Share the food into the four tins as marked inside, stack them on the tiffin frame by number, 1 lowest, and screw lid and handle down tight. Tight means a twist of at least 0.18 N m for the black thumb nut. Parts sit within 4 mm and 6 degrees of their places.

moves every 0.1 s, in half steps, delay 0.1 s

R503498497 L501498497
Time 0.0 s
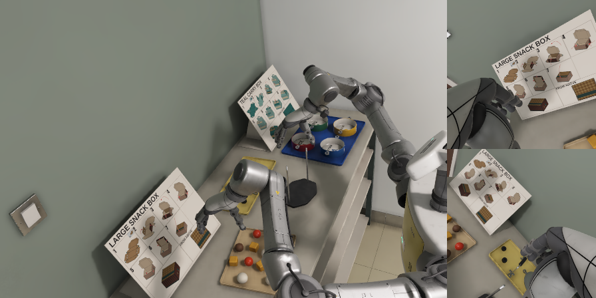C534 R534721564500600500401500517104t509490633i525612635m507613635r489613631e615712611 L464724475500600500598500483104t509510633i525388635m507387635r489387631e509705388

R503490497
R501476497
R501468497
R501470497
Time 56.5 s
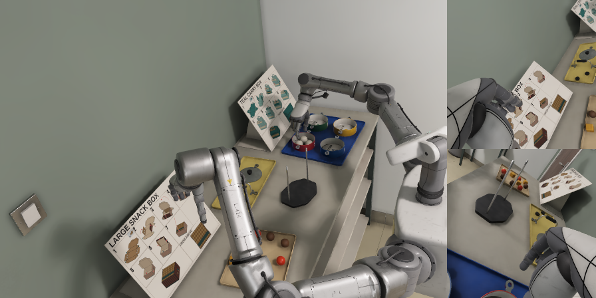C534 R551771654500600500433500426034t513516634i516585635m507547579r490543571e630719618 L450686459500600500551500414104t509510633i525388635m507387635r489387631e494698384

R415496423498510501500
R418500419501510502500
R425500414501510502500
R428500411499512503500
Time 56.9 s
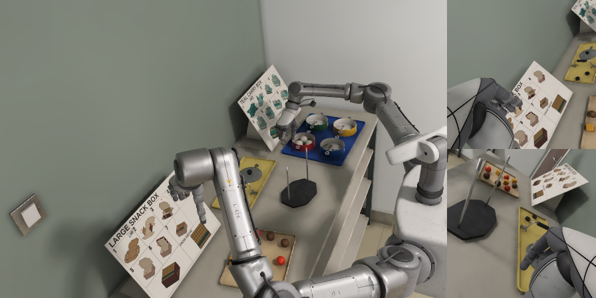C534 R534770638501600500428501431033t513516634i516585635m507547580r490543571e626717617 L450687459500600500551500414104t509510633i525388635m506387635r489387631e494698384

R431502408499512503500e471492497
R434504406500512500500
R437502403501512502500
R443502400499512503500
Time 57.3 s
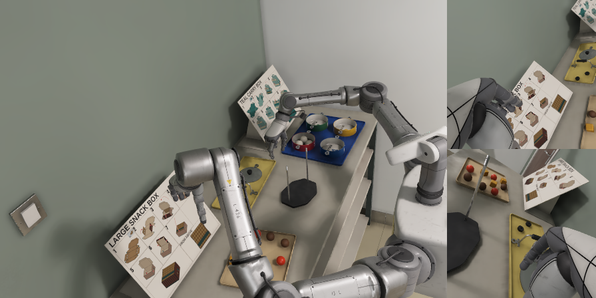C534 R518771617501600500421501438033t513516634i516585635m507547580r490543571e620715616 L450687459500600500551500414104t509510633i525388635m506387635r489387631e494698384

R448502398499510503500
R452502396501512502500e464486491
R458502394500512500500e460480488
R463502392499512503500
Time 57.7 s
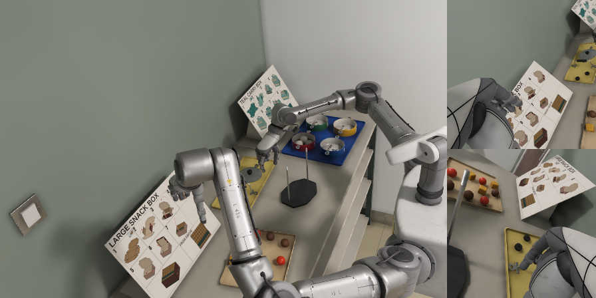C534 R507771595501600500416501445033t513516634i516585635m507547580r490543571e614712614 L450686459500600500551500414104t509510633i525388635m506387635r489387631e494698384

R467502390499510503500
R471502391501512502500
R477500388500512500500e454482483
R483502388498510501500
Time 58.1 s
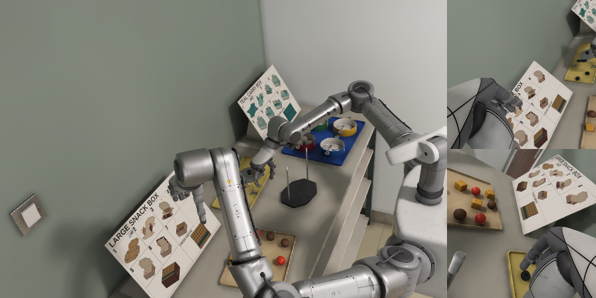C534 R501772572501600501412501452033t513516634i516585635m507547580r490543571e605708611 L450686459500600500551500414104t509510633i525388635m506387635r489387631e494698384

R487502386498510501500
R492504388498512501500
R496506387499510503500
R502512386499510503500
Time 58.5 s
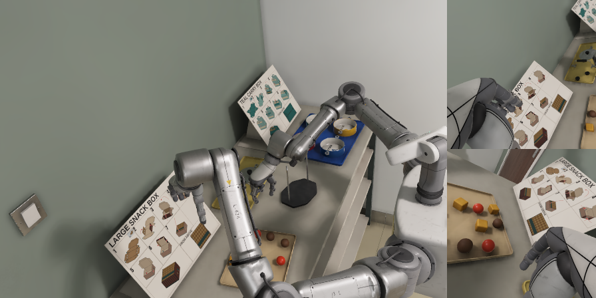C534 R499773551501600500409500458033t513516634i516585635m507547580r490543571e598707608 L450687458500600500551500414104t509510633i525388635m507387635r489387631e494698384

R506520389500510500500e437518474
R506526396500510500500e433522470
R506530411498508501500
R504532438
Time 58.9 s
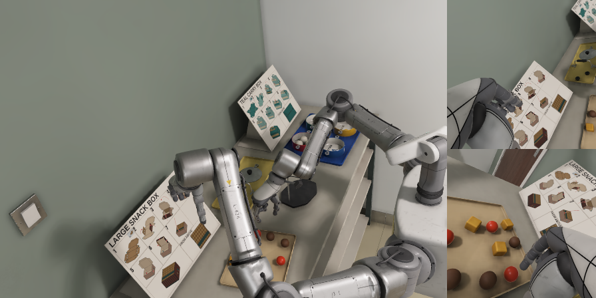C534 R499777529500600501407500464033t513516634i516585635m507547580r490543571e585710603 L450687458500600500551500414104t509510633i525388635m507387635r489387631e494698384

R504526468
R504512490
R504502498
hold
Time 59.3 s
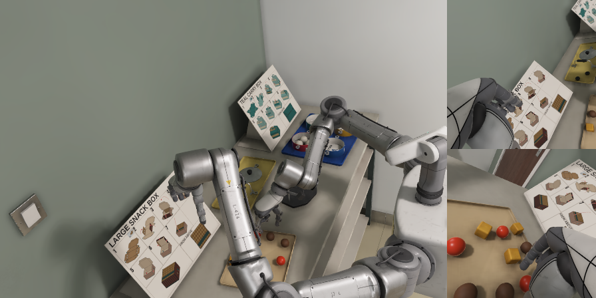C534 R499782522500600500406500466033t513516634i516585635m507547580r490543571e579716600 L450687458500600501551500414104t509510633i525388635m506387635r489387631e494698384

hold
hold
hold
R504500505
hold
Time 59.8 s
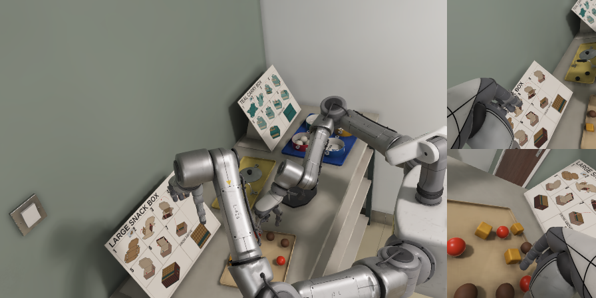C534 R499782522500600500406500465033t513516634i516585635m507547580r490543571e579716600 L450687458500600501551500414104t509510633i525388635m506387635r489387631e494698383

hold
hold
R503520501t500502500i500498500
R503540503t501505500i500494500
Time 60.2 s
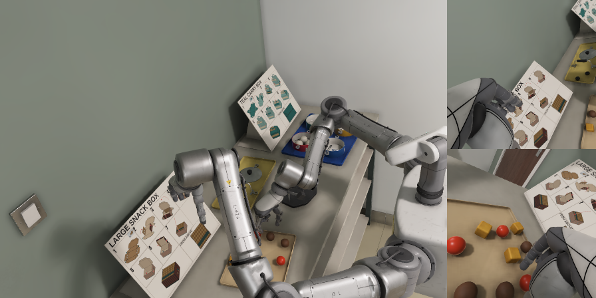C534 R499782523500600500406500465033t513516634i516585635m507547580r490543571e579716600 L450687458500600501551500414104t509510633i525388635m506387635r489387631e494698383

R503550503t501508500i500491500
R503544501t502510500i500489500
R504526500t502510500i500489500
Rt502509500i500495500
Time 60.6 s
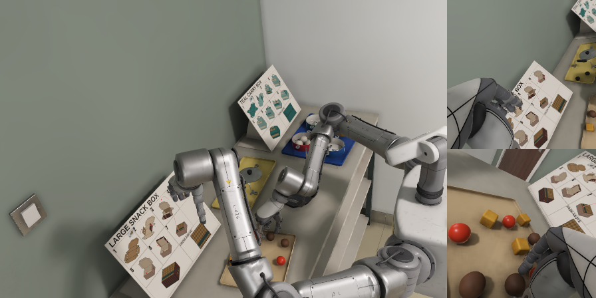C534 R500792523500600500406500465019t514526634i516574635m507547580r490543571e578724601 L450687458500600501551500414104t509510633i525388635m506387635r489387631e494698384

R503498501t500503500
Rt500501499i501495499
R503496501m500500497r500501498
R503476501t500503499i501493499r500500497
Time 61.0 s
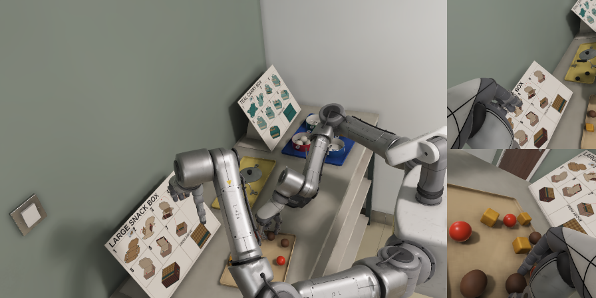C534 R500792523500600500406500465015t515527634i517571636m507547579r490543571e578725601 L450687458500600501551500414104t509510633i525388635m506387635r489387631e494698383

R503450503t500505499i500495499m500500496r500500497e506456498
R511422511500502500500m500500497r500500497e518434501
R519404520500504500500e533424506
R528400536500506500500r500501498
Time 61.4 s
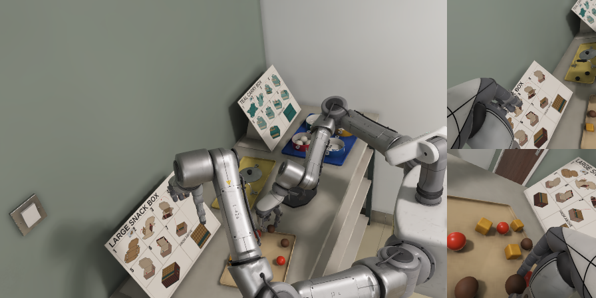C534 R501778525500600500406500467014t515528634i516570635m507547575r490544567e583713602 L450687458500600501551500414104t509510633i525388635m506387635r489387631e494698383

R535404548500506500500
R542408554500506500500
R544410559502506499500
R545414561501508497500
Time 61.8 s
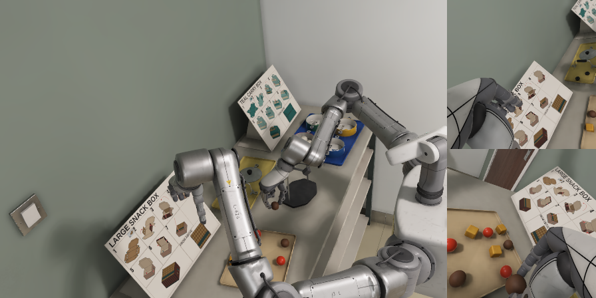C534 R509759536499600500404499471014t515528634i516570635m507547575r490545566e598700606 L450687458500600501551500414104t509510633i525388635m506387635r489387631e494698384

R549418564499508498500e584452508
R551420565500508500500
R553426569500508500500
R556436576501508497500
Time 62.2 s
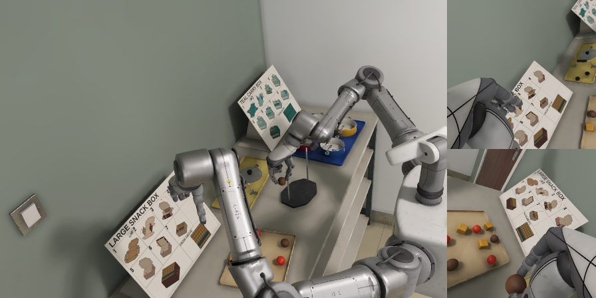C534 R519743550499600500403499477014t515528634i516570635m507547574r490545566e617692608 L450686458500600501551500414104t509510633i525388635m506387635r489387631e494698384

R560448581501508497500
R564468586501508497500
R567486591500508500500
R567500593500508500500e596516501
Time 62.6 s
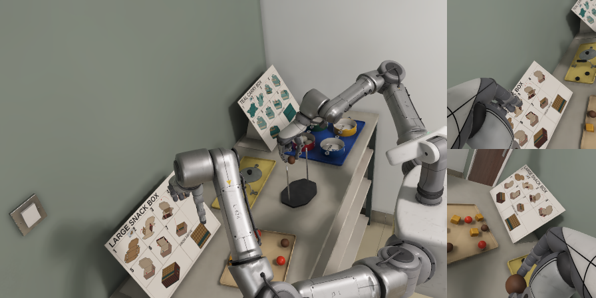C534 R530736565500600500402500482014t515529634i516569635m507547574r490545566e632691610 L450687458500600501551500414104t509510633i525388635m507387635r489387631e494698384

R567506593501508497500e590516497
R568506591501508497500e584518493
R568504591502508499500e580520488
R568500591502508499500e574518486
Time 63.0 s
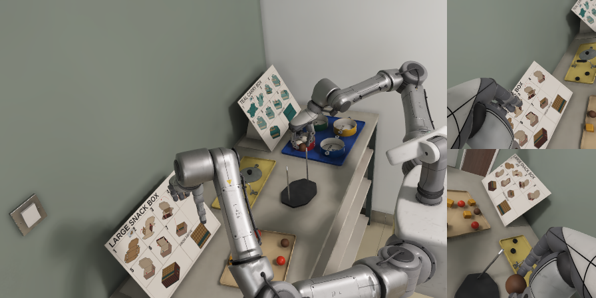C534 R545737587499600500401499488014t515529634i516569635m507547574r490545566e657696608 L450686459500600501551500414104t509510633i525388635m506387635r489387631e494698384

R566500589500510500500
R566508589499510498500
R565516588501508497500
R564524586502508499500
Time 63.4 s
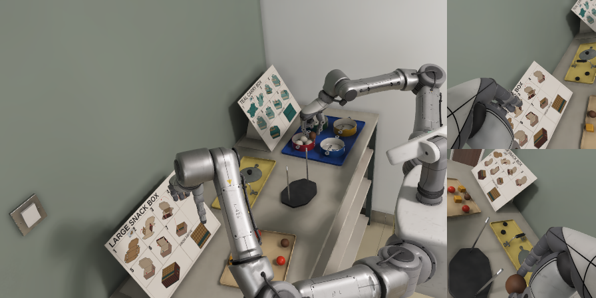C534 R557738604500600499400500494014t515529634i516569635m507547574r490545566e668699606 L450686459500600501551500414104t509510633i525388635m506387635r489387631e494698384

R564532586502508499500
R563538584502510499500
R563540582502510499500
R563542582502508499500
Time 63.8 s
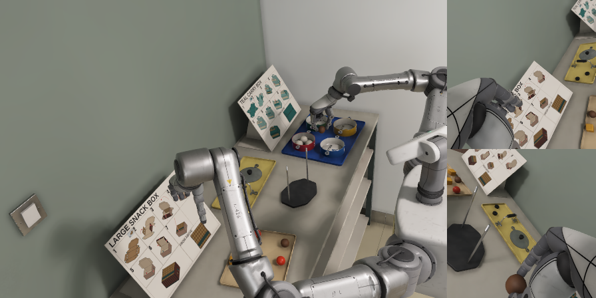C534 R572747624500600500400500501014t515529634i516569635m507547574r490545566e681702600 L450686459500600501551500414104t509510633i525388635m507387635r489387631e494698384

R562540580500508500500
R563540582500508500500e515512494
R563540582502508499500
R561538583502508499500
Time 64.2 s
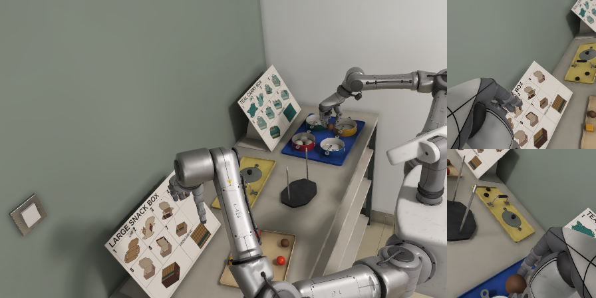C534 R583754640499600499400499506014t515529634i516569635m507547574r490545566e685704598 L450686459500600501551500414104t509510633i525388635m506387635r489387631e494698384

R563540582502508499500
R562538580502508499500
R563538582502508499500
R561540583502508499500
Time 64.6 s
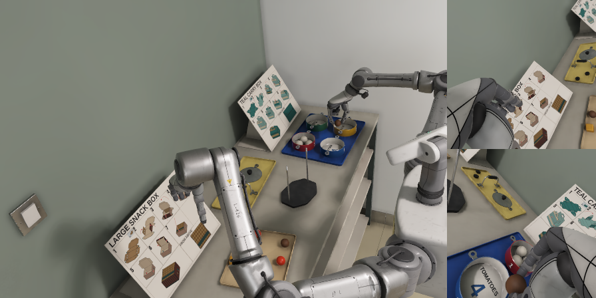C534 R598764660500600499401500512014t515529634i516569635m507547574r490545566e685705599 L450686459500600500551500414104t509510633i525388635m507387635r489387631e494698384

R560544581502506499500
R558548576502506499500
R553548569502506499500
R538544549
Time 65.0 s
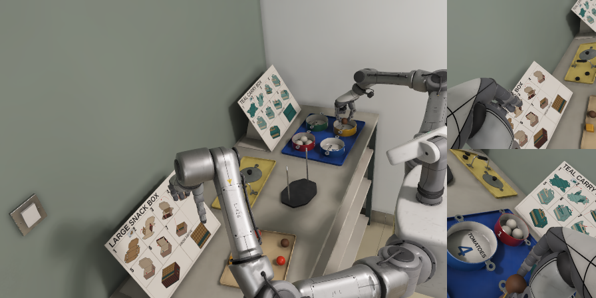C534 R608773674499600500401500516014t515529634i516569635m507547574r490545566e681705601 L450686459500600500551500414104t509510633i525388635m506387635r489387631e494698384

R522534527502502499500
R511518511
R504504500
hold
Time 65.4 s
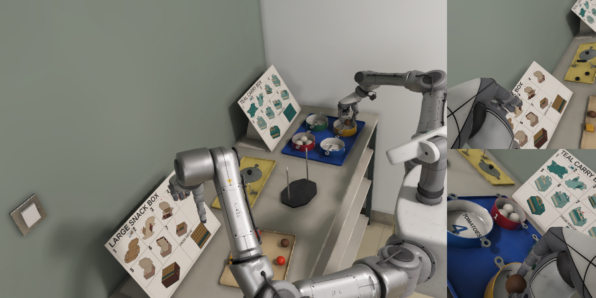C534 R612780680500600500401500517014t515529634i516569635m507547574r490545566e676706604 L450686459500600500551500414104t509510633i525388635m507387635r489387631e494698384

hold
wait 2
R498496496
R498494494
hold
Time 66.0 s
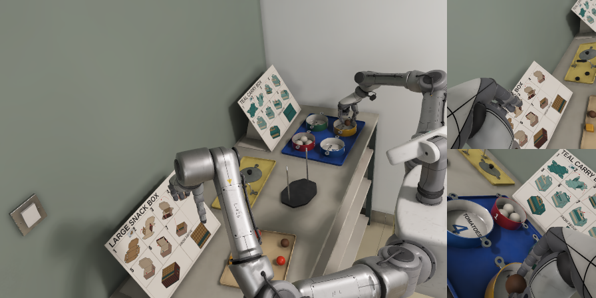C534 R612780680500600500401500517014t515529634i516569635m507547574r490545566e676706604 L450686459500600500551500414104t509510633i525388635m507387635r489387631e494698384

R500496496
hold
hold
R494510502
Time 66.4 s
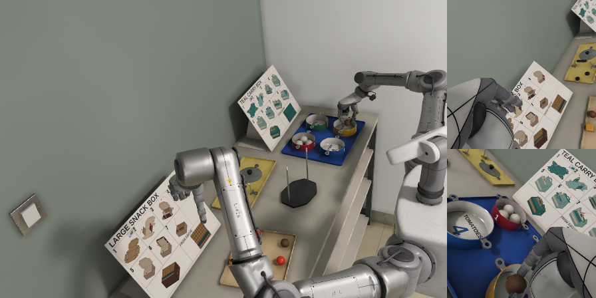C534 R612780680500600500401500517014t515529634i516569635m507547574r490545566e676706604 L450686459500600500551500414104t509510633i525388635m507387635r489387631e494698384

R489526505
R490540502
R496544500
R501538497500502500500
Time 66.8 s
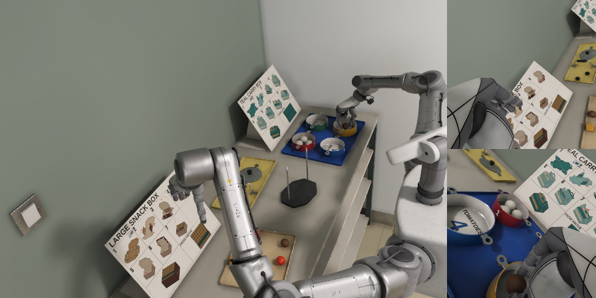C534 R610786681500600500401500517014t515529634i516569635m507547574r490545566e673707606 L450686459500600500551500414104t509510633i525388635m506387635r489387631e494698384

R501526497
R501512497
hold
hold
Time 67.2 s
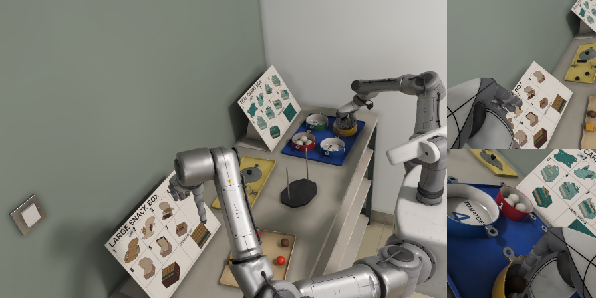C534 R610791681500600500402500518014t515529634i516569635m507547574r490545566e671708607 L450686459500600500551500414104t509510633i525388635m506387635r489387631e494698384

R501496497
Rt500503500m500500499
Rt500501500i500499500m500500499
R501494497t500499500i500501500m500500501
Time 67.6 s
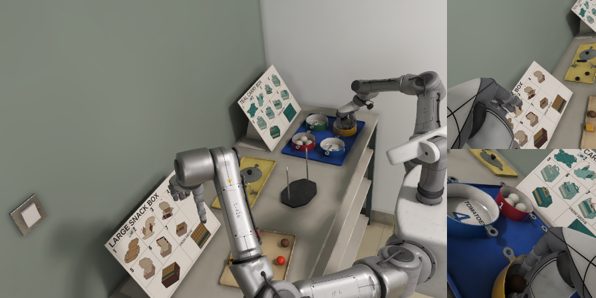C534 R610791681500600500402500518014t515528634i516569635m507547574r490545566e671708607 L450686459500600500551500414104t509510633i525388635m506387635r489387631e494698384

Rm500500501
R501492497t500499500i500501500
R499482498t500499500i500501500
R499470498t500497500i500503500
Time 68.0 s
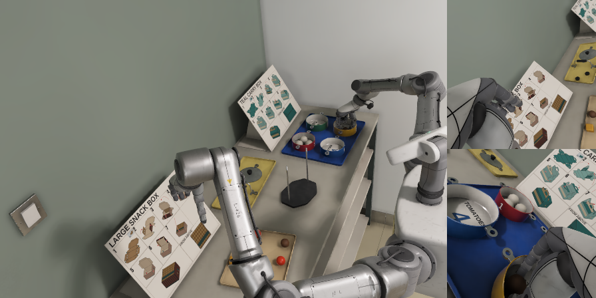C534 R610790681500600500402500518016t515527634i516571636m507547575r490545566e672708607 L450686459500600500551500414104t509510633i525388635m507387635r489387631e494698384

R501452497t499494500i500509500m500500501r500500502
R500436496500498500500t499490500i500511500m500500502r500499504
R487422486500496500500t499491500i500511500m499499503r500499504
R469420474500492500500m499500504r500499503
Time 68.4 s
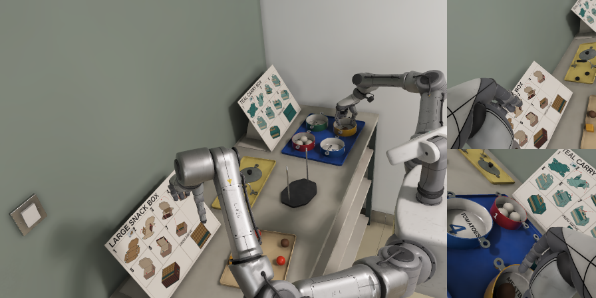C534 R610780680500600500401500517028t513519634i516581636m507547576r490544568e674707606 L450686459500600500551500414104t509510633i525388635m506387635r489387631e494698384

R447426457500488500500t500498500r500500502
R429438445500486500500
R419450436500484500500
R415458432500484500500
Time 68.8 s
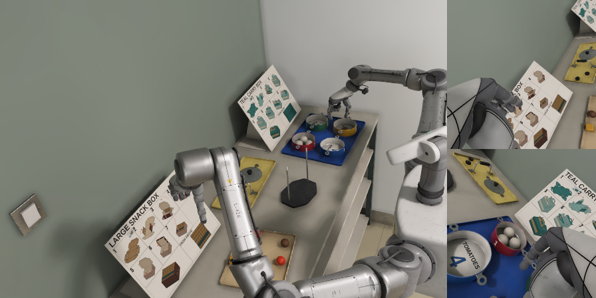C534 R598766672500600500400500508034t513516634i516585636m506547580r490544571e676705604 L450686459500600500551500414104t509510633i525388635m506387635r489387631e494698384

R415464427498482501500
R416466425498482501500
R420468423498480501500
R423468420500480500500e470490511
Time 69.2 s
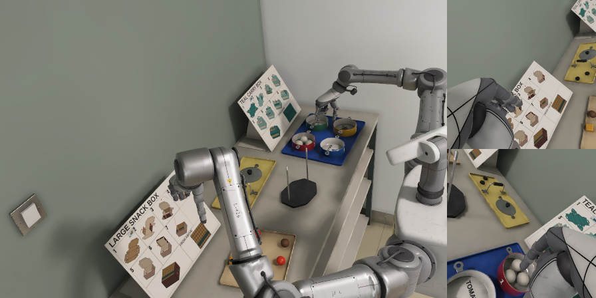C534 R578758655501600500400501494034t513516634i516585636m506547580r490544571e672704606 L450686459500600500551500414104t509510633i525388635m506387635r489387631e494698384

R422468418501480502500e465484510
R424466417501480502500
R428466415498480501500
R431468414498480501500
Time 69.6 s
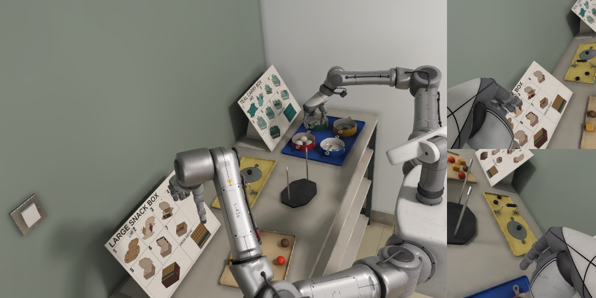C534 R562752637500600500402500479034t513516634i516585636m506547580r490544571e665701608 L450686459500600500551500414104t509510633i525388635m506387635r489387631e494698384

R434466411498480501500
R436466410498478501500
R438466409500478500500
R440466408500480500500e444478506
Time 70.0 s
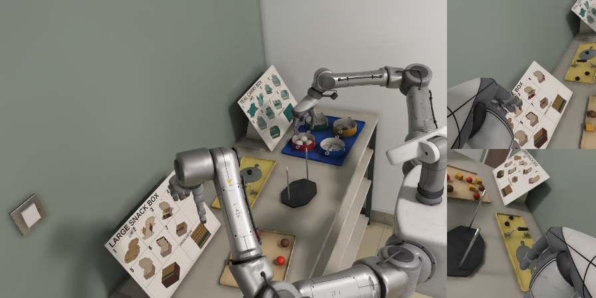C534 R548745619501600500407501465034t513516634i516585636m506547580r490544571e656698610 L450686459500600500551500414104t509510633i525388635m507387635r489387631e494698384

R443468405498480501500e442474502
R446474401498478501500
R447484399498478501500
R448488398499478503500
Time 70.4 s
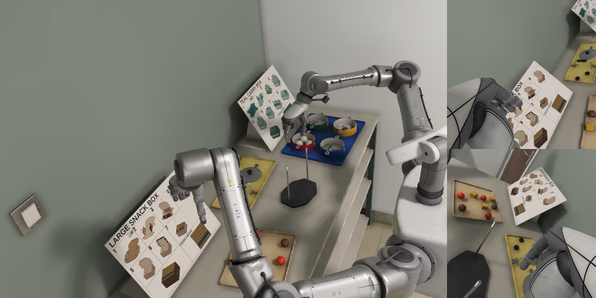C534 R536740598501600500413501451034t513516634i516585636m506547580r490544571e644694610 L450686459500600500551500414104t509510633i525388635m507387635r489387631e494698384

R452492396499478503500e436482498
R456494395500478500500e432478494
R460492393500480500500
R461490393498480501500
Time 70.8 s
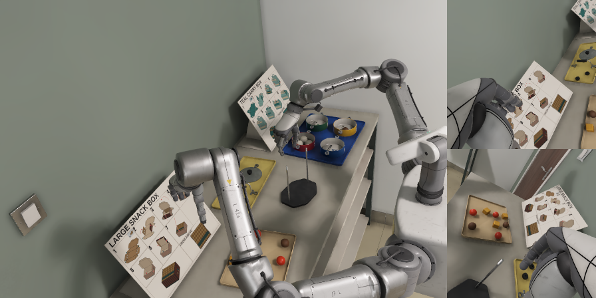C534 R528739580501600501421501439034t513516634i516585636m506547580r490544571e634690609 L450686459500600500551500414104t509510633i525388635m507387635r489387631e494698384

R463492392498480501500
R468500392498480501500e426484483
R470516393499480503500e427486481
R474534396499480503500e428496483
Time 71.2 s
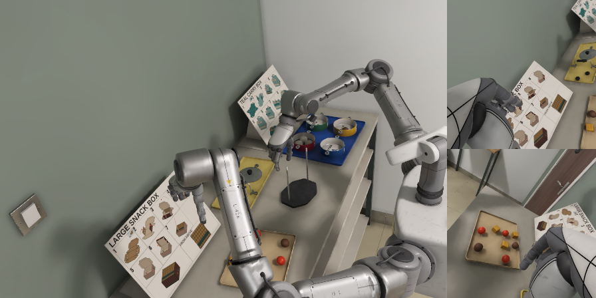C534 R520738557501600500430501428034t513516634i516585636m506547580r490544571e620687606 L450687459500600500551500414104t509510633i525388635m507387635r489387631e494698384

R479554405498480501500e427508485
R483566414498482501500e427514485
R487576418498482501500e427520485
R488582420499482503500
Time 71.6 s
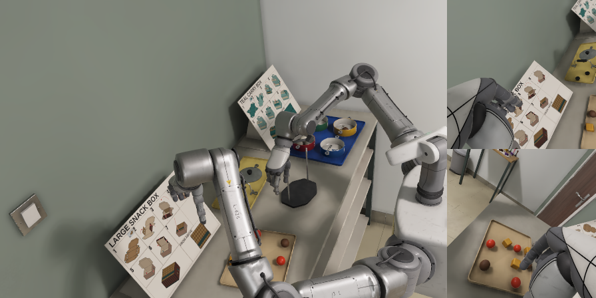C534 R515750537501600500441501419034t513516634i516585636m506547580r490544571e605687603 L450687458500600500551500414104t509510633i525388635m507387635r489387631e494698384

R492584423499482503500
R493586427498484501500
R493588431498484501500e426532475
R494586440499486503500
